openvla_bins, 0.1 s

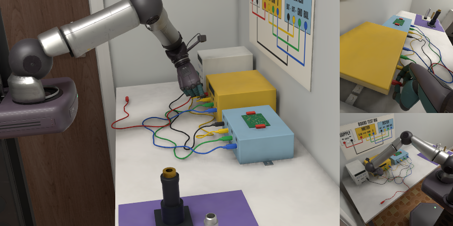R 123 -59 1641, 47 72 51, 7 54 -84, 0, tips 14 38 105, 18 59 108, 7 45 63, -10 43 56, -22 42 51. Base. Camera 608, -7 -92 -38

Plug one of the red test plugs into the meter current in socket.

128 128 128 128 128 128 0 127 117 133 126 139 134 128 128 131 128 128 130 128 128 130 128 128 128
